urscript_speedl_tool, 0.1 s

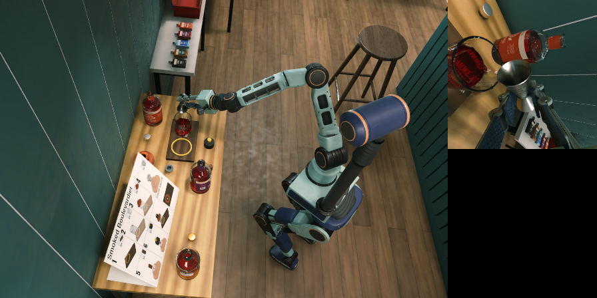R -86 1332 1113, -75 53 40, -50 -85 19, 26. Base. Camera 2330, 6 84 54, 100 -7 0

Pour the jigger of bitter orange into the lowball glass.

speedl(in_tool([-0.002, -0.010, -0.041, -0.02, -0.05, 1.87]), a=5)
rq_move(255)
set_base([0.000, 0.000, 0.00])
